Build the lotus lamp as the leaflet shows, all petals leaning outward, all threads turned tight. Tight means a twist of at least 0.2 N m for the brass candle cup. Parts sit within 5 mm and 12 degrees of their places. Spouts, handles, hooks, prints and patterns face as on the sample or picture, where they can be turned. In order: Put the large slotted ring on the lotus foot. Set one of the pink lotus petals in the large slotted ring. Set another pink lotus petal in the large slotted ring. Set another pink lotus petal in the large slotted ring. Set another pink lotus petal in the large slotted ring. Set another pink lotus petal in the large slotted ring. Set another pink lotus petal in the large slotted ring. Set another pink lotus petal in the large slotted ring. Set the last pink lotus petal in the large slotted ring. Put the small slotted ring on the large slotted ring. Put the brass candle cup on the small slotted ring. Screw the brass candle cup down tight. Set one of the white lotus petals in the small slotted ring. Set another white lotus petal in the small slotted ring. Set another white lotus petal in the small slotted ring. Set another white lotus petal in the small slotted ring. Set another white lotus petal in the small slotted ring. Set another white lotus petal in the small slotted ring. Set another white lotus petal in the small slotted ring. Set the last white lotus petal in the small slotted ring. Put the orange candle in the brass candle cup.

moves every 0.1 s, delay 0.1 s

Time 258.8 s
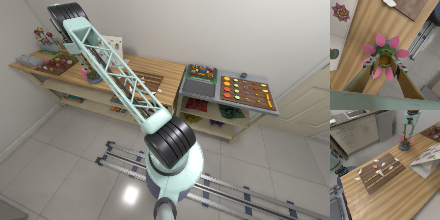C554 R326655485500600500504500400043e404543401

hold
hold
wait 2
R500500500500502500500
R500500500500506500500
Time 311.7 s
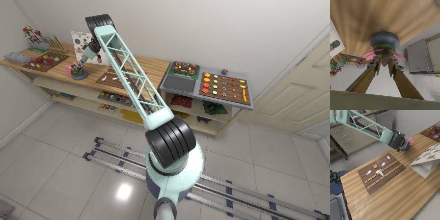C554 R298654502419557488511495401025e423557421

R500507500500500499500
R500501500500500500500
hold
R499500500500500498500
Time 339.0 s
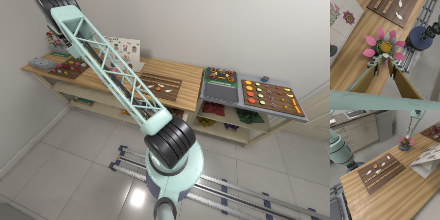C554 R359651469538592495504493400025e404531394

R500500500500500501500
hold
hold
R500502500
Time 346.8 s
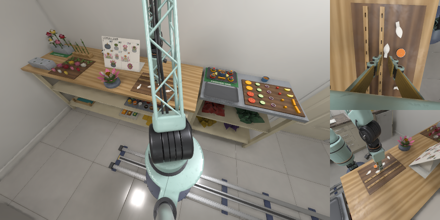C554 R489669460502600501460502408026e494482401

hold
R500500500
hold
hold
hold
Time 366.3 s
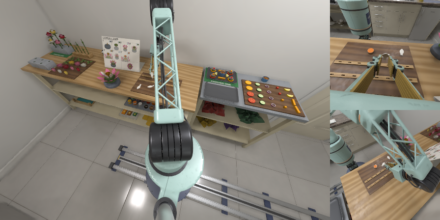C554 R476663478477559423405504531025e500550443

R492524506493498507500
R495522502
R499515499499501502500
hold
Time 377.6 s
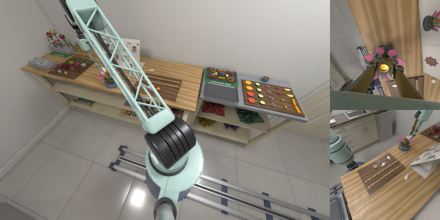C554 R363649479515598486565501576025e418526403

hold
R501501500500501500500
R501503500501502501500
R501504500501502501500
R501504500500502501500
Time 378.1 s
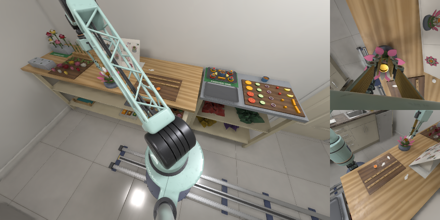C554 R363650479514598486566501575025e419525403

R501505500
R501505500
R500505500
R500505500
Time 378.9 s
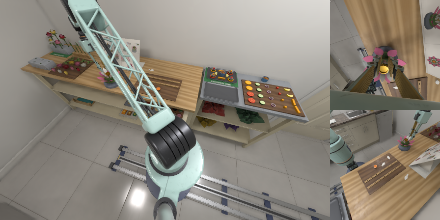C554 R363652479513598485567503574025e419527405

hold
R499500499
hold
hold
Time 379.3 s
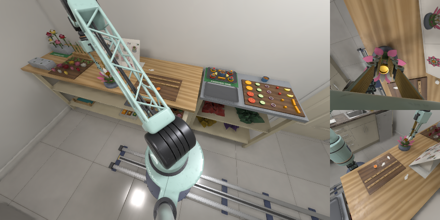C554 R363652479513598486567502574025e419526404

hold
R499502500
R499504500
R499505500
R499507500501500500500
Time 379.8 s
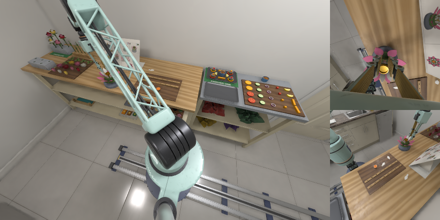C554 R363652479513598485567502574025e419527404

hold
R500500500500500500500
hold
hold
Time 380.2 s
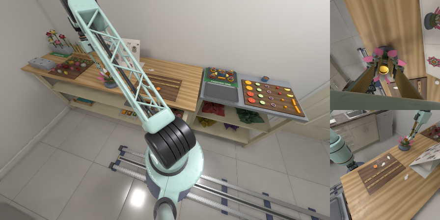C554 R363652479513598485567503574025e419527404

hold
R499500499501500500500
hold
R499501500
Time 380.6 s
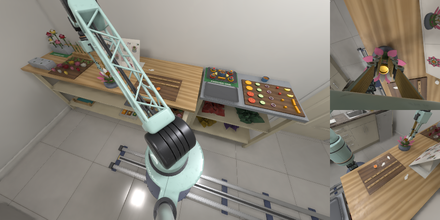C554 R363652479513598486567502574025e419526404

R499503500
R499505500
R499506500
R499507500
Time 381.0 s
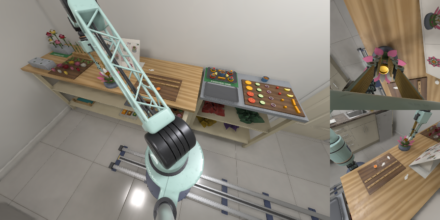C554 R363652479513598485567502574025e419527404

hold
R500500500
hold
hold
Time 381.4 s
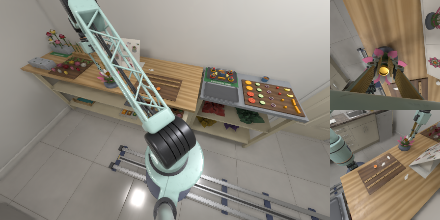C554 R363653479513598486567502574025e419526404

hold
hold
R500499500
R500500500
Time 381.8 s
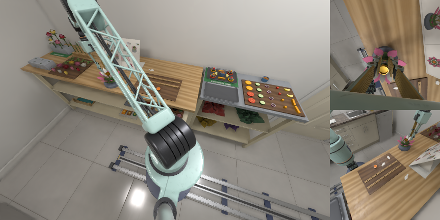C554 R363653479513598486567502574025e419526404

R499502500
R499504500
hold
hold
hold
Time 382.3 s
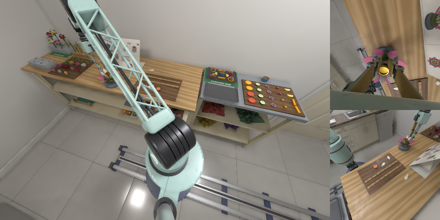C554 R363654479513598486567502574025e419527404

R500500500501500500510
R500500501501500500507
R500500500500500500500
hold
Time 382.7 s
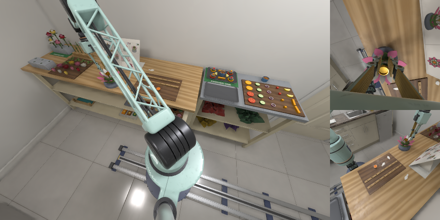C554 R363654479513598487567501574031e419527404

R500500500
hold
hold
hold
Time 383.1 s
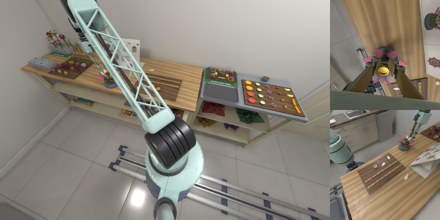C554 R363654479513598486567502574032e419527404

R500497500
R499489501
R499480501
R502471501501500500500
R511469497502498497508
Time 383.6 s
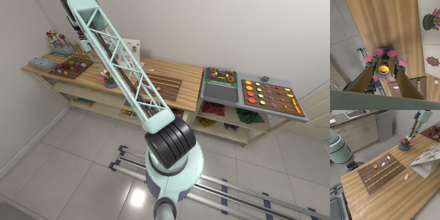C554 R363648480513598486567502574032e420523403

R527472490505494490500
R537482483508490483500
R541490480510485477500
R539497480511482474500
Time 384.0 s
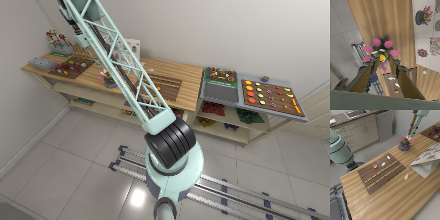C554 R374638475528596496559486580041e419510392

R537502480510479472500
R537505480509478471500
R538507481508476472500
R538510481506475472500
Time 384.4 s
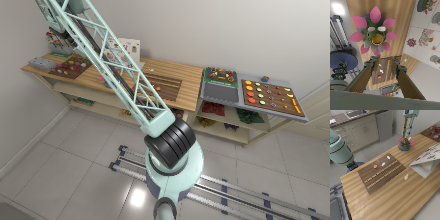C554 R390639467557579522523459589041e411505379

R539511480504474472500
R539514480502472472500
R542516479500471473500
R543518480497471474500
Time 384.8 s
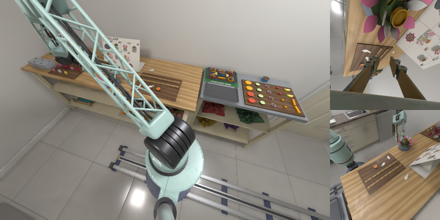C554 R407644459568553551471456585041e404504371

R545522480494470475500
R547527481491469477500
R549532482488470480500
R545536485486476484500
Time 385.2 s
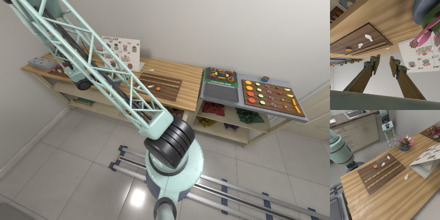C554 R426653451553538576424481562041e402507372

R535539489488485489500
R523536494491493493500
R513529498494499497500
R506518500497502499500
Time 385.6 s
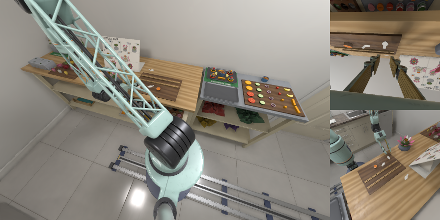C554 R439669447541542581411500545041e402516380

hold
R500502501
hold
hold
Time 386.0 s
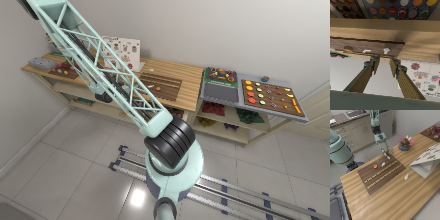C554 R440672447543543580412501547041e401518381

hold
hold
hold
R500505501500501500500
R500511503
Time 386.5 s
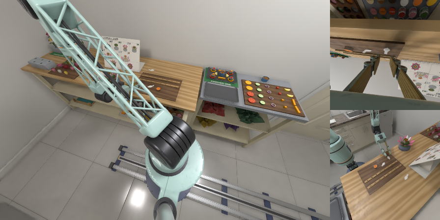C554 R440672447543543579412501547041e401518382

R500514504500502500500
R501513503
R500510502500501500500
R501508501
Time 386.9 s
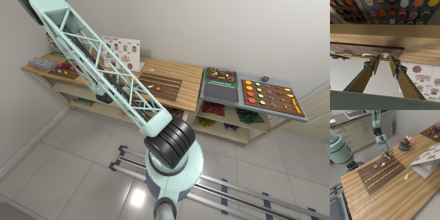C554 R440678448545543578413501550041e400523384

R500505500
R500502500499500500460
R500502500499500500500
hold
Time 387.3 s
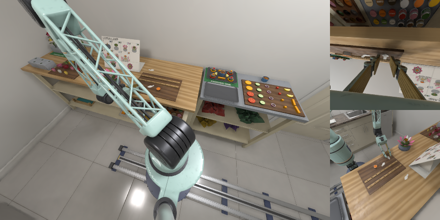C554 R440679449545543578413501549037e399524384

hold
hold
R501501500
hold
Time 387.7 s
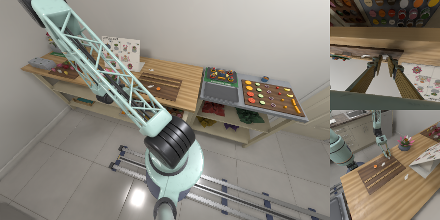C554 R440679449545543578413501549025e399524384

hold
R501500500
R501493500
R499484500500500501500
R494470500503502506500
R489461501508506511500
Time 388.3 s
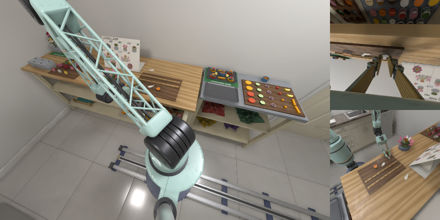C554 R439674449545543578413500550025e402517382

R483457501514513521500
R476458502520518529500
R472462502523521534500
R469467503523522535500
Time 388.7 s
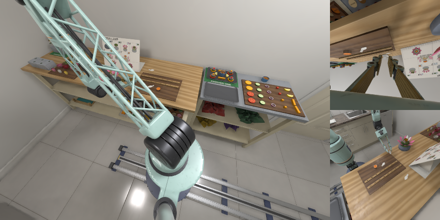C554 R431656449546541579431460561025e405503371

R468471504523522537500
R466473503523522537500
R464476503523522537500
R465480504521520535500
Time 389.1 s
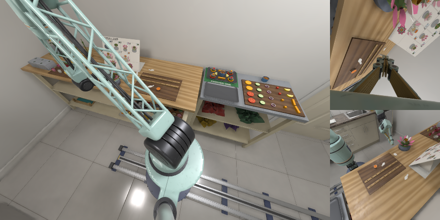C554 R418644451550541576487417554000e405497363

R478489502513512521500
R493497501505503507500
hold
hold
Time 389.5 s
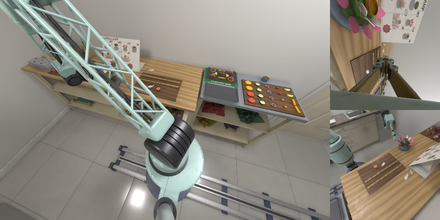C554 R410640451551542575517410539000e404496361

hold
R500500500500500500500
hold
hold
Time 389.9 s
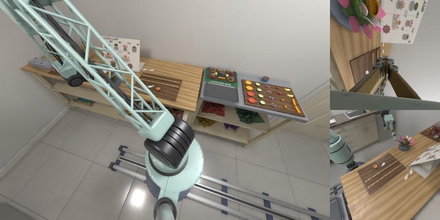C554 R410640451551542575517410539000e404496361

R501495500
R504488500499500500534
R515487500495500497500
R529494500490501494500
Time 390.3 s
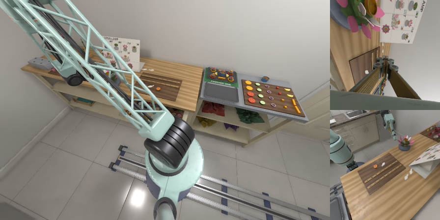C554 R412637451551543574515410542010e408492361

R539506501483501489500
R543514501477501485500
R544521501473502482500
R544525502471502481500
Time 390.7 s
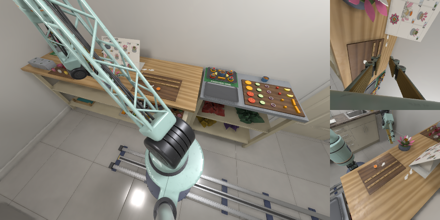C554 R428640451560551562502422563034e416491368

R544527502470502480500
R546529502469502480500
R545533502469502479500
R544535502470502479500
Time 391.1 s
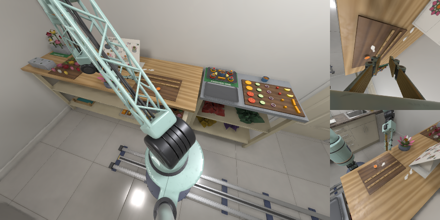C554 R447652452576554536486459590034e418503385

R538536502473501482500
R531534501481501487500
R523530500489500492500
R513524500495499496500
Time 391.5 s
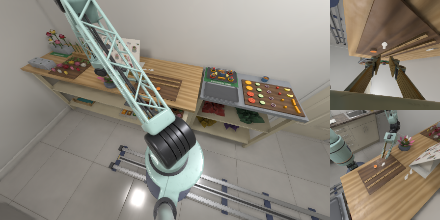C554 R462666452588545516484496599034e418523401

R506515500
R502507500
hold
hold
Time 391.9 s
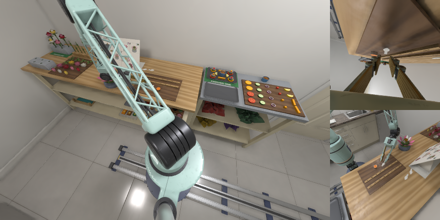C554 R464672452589543516483499598034e417527403

hold
hold
hold
hold
R501505501
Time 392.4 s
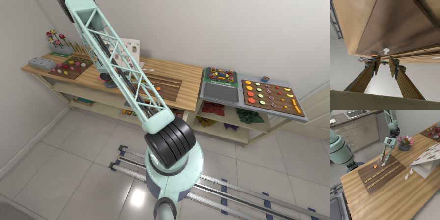C554 R464672452589543516482499598034e417526403

R502511502499500499500
R503514502
R503513502
R502510501
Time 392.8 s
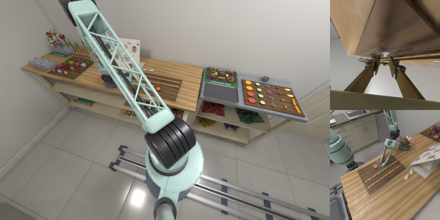C554 R465677453589542516483500598034e417531405

R501508501
R501504500
R500502500500500500466
R500501500
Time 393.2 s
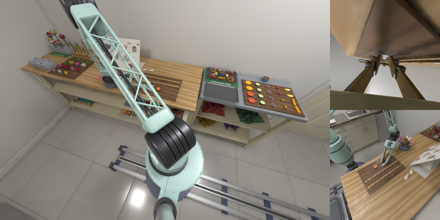C554 R466679453589542516483500598034e416533406

hold
hold
hold
hold
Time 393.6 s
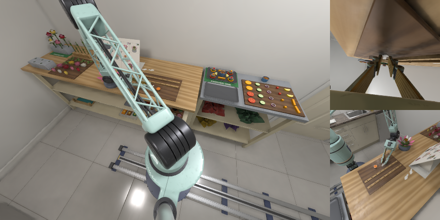C554 R466679453589542516483500598025e416533406

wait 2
R500500500
R500493500
R498483500
R492470500502502502500
R485460501506505504500
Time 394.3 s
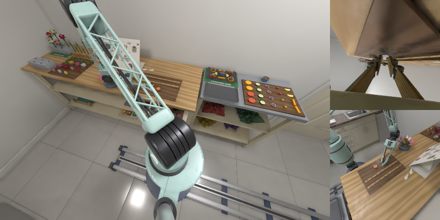C554 R465674453589543516482500598025e418527403

R475453501514510508500
R466452502522515512500
R459456502528520516500
R456462502532523518500
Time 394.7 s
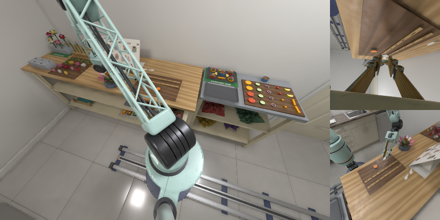C554 R453655454585552514500474597025e422508393

R453467503533523519500
R451471502534523520500
R449476501534522520500
R449480501533522520500
